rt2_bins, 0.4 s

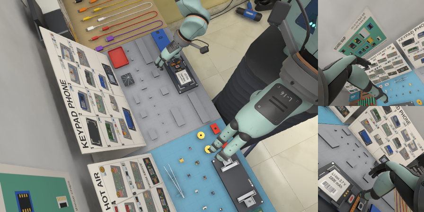R 288 -344 62, -1 -1 -100, 94 -35 0, 49, tips 13 9 104, 18 70 105, 3 70 105. L 471 -29 463, 0 0 -100, -100 0 0, 81, tips 13 10 103, 18 -89 104, 3 -90 105. Base. Camera 614 -52 799, -23 -25 -94, -71 70 -1

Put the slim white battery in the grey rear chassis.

0 115 172 116 130 126 128 100 128 128 128 128 128 128 128 128 128 128 128 128 128 128 128 0 128 128 128 128 128 128 128 128 128 128 128 128
